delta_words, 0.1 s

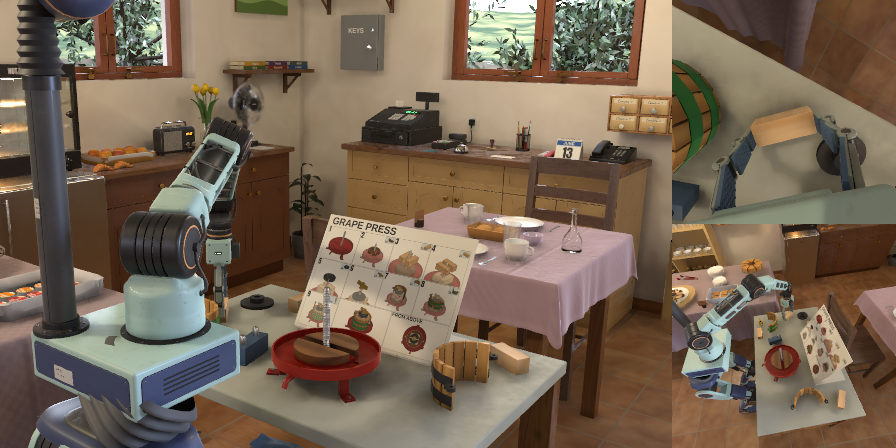R -292 641 1787, 0 100 1, -8 -1 100, 93. Base. Camera 674, 0 23 97, 100 -1 0

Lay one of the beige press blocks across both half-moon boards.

R up 3 tipaway 0 close 13 B500500500
